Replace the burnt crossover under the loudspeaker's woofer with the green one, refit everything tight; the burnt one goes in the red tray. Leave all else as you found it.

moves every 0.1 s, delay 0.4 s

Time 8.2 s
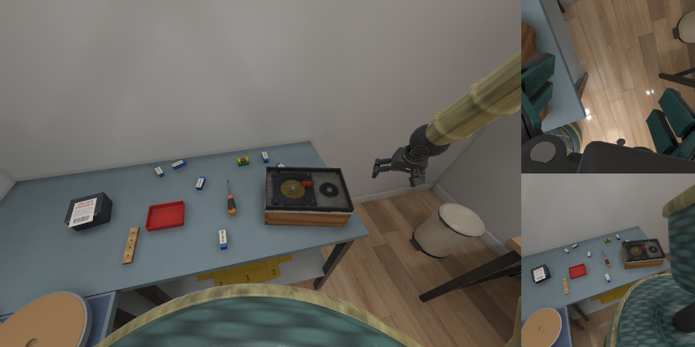C546 R614635380515594530594496467112e604477303 E503546

R445499508492473498500e522522511
R448495505492472499500e523523510
R451491503492472499500e523524509
R455487503493472499500e523524508
R459484502493473500500e522524507
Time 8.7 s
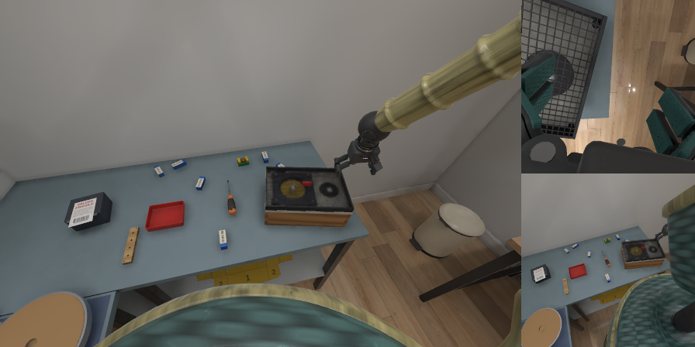C546 R586636387512597520599487502112e610485308 E503546

R463480501494474500500e521524505
R468477500495474500500e520523504
R472475499495475501500e519521503
R476473499496477501500e518520503
R481472498496479501500e517520502
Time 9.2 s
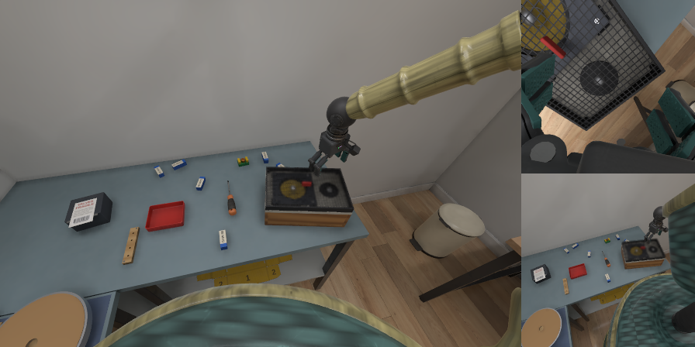C546 R559628389506599510581489557112e622499314 E503546

R485472498497480501500e516519501
R488473498497481501500e514518501
R492473498497482501500e513516500
R494474498498484501500e511514500
R496476497498485500500e511513500
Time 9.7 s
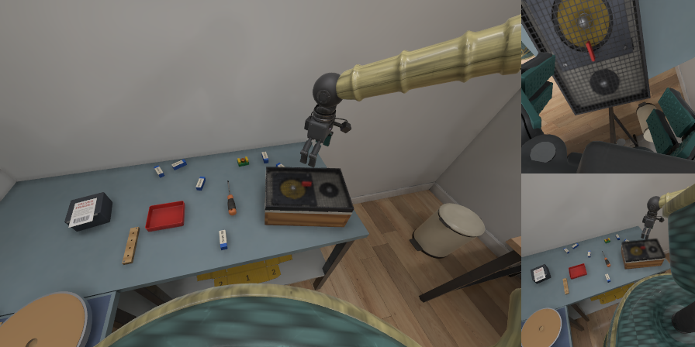C546 R547613388503600505549494587112e631510315 E503546

R498478497499487500500e509512500
R499480498499489501500e509511499
R500482498499490501500e507510499
R501485498499491500500e506508499
R501488498499493500500e505506499
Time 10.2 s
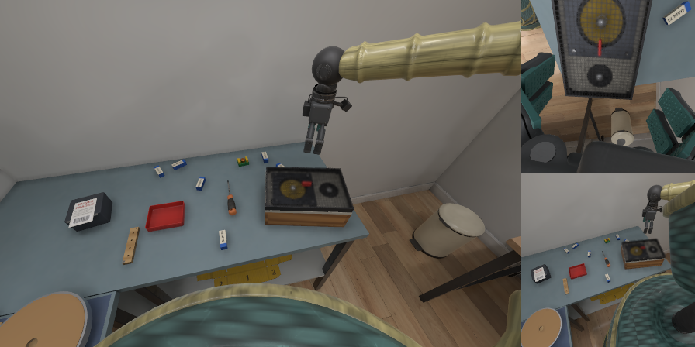C546 R544600387501600502523498597112e636516315 E503546

R501490499499495500500e504504499
R501493499499497500500e503503499
R500496499500498500500e501502500
R499498499500499500500
hold
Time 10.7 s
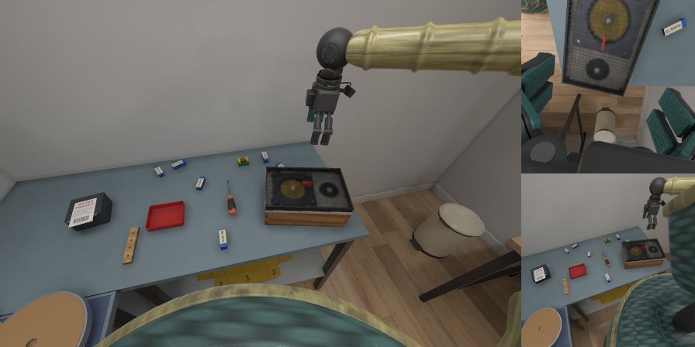C546 R545592385500600501507499600112e641521314 E503546

hold
R500500500
hold
R500503500
R499508500e500508500
R499514500e500515500
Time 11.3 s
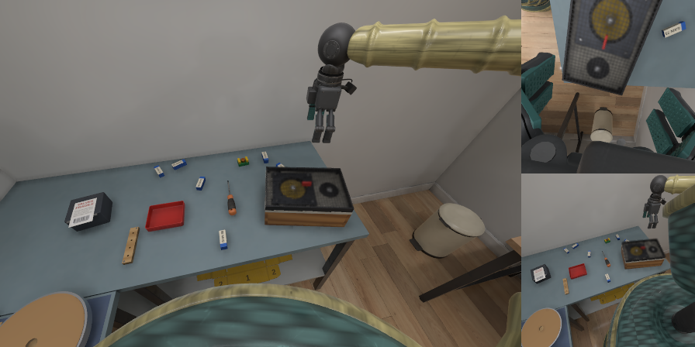C546 R545590385500600500504500600112e641521314 E503546

R500519500e500520500
R500522500e500521500
R500526500e500523501
R499523500e500521501
R499519500e500519500
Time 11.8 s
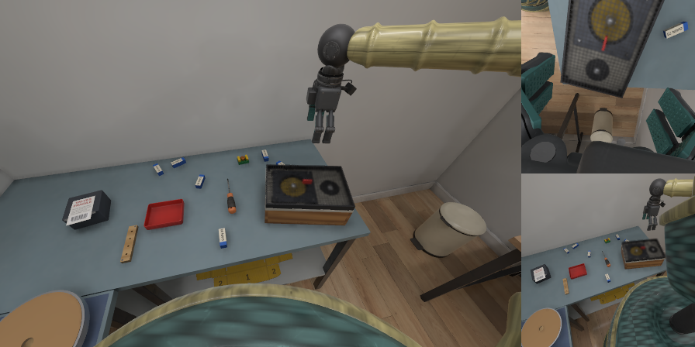C546 R545591385500600500504500600112e641522314 E503546

R499518499e500519500
R500518499e500519500
R500520500e500519500
R500519500e500519500
R499518500e500519500
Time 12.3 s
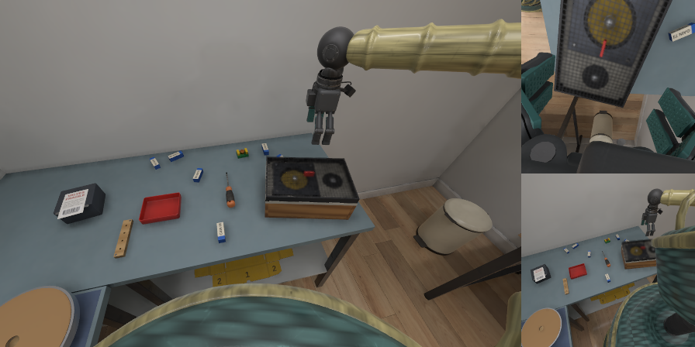C546 R545592385500600500504500600112e641522314 E503546

R499518500e500519500
R500519500e500519500
R500518500e500519500
R500519500e500519500
R499518500e500519500
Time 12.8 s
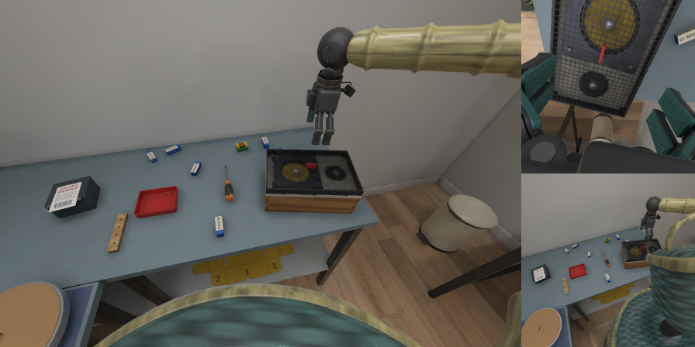C546 R545592385500600500504500600112e641522314 E503546

R499518500e500519500
R500518500e500519499
R500517499e500519499
R499513499e500517499
R499506500e500510499
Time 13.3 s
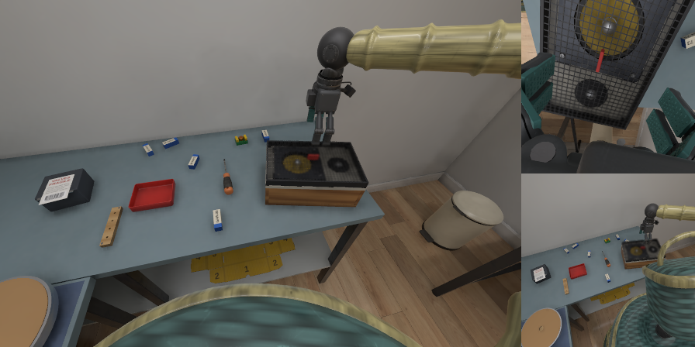C546 R545592385500600500504500600112e641521314 E503546

hold
hold
hold
hold
R500501500
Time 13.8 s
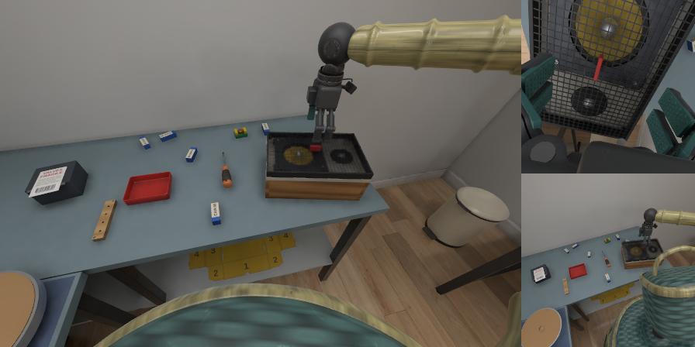C546 R545590385500600500504500600112e641521314 E503546

R500506498500500500460
R501515494500499500460
R502521492500499500460
R503523492500499500460
R502520494500500500464e505510501
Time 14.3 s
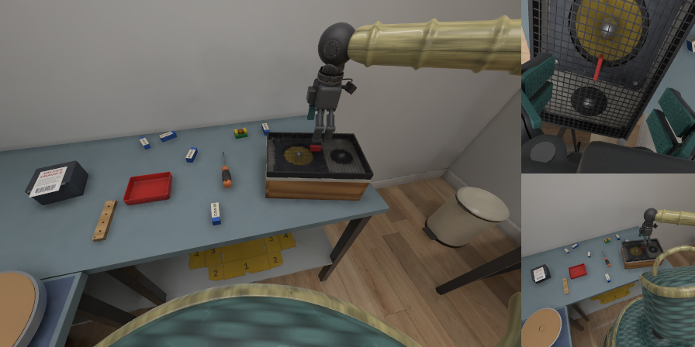C546 R545590385500600500504500600112e641521314 E503546

R501516496
R500510499
hold
R499500500
R499500499500500500464
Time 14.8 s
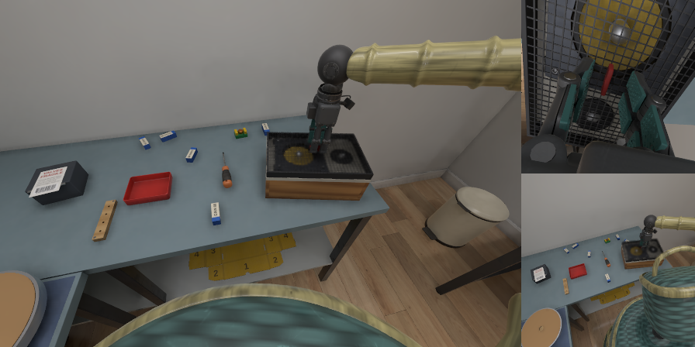C546 R546601382500600500503500600036e644525314 E503546

hold
R500500500
hold
hold
hold
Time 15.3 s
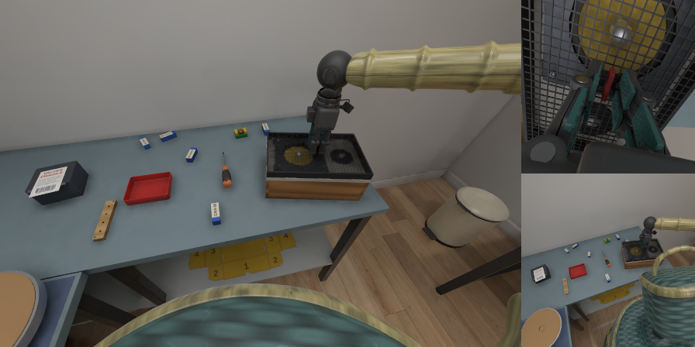C546 R546603382500600500503500600012e644526314 E503546

R500497500
R500493501
R500490501
R500487501
R500488500
R499490500500500500500
R499485500e500497498
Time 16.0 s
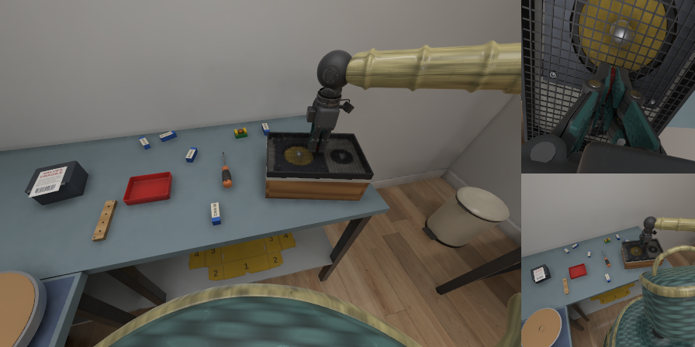C546 R546602381500600500503500600005e644525313 E503546

R499479499e500496497
R500484499e500496497
hold
hold
hold
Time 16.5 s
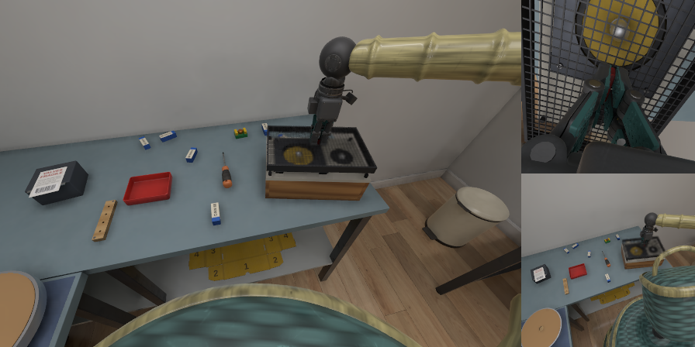C546 R546594382500600500503500600005e644523312 E503546

R499499500 B500500501
B500500507
B500500519
B500500534
R498500501 B500500547
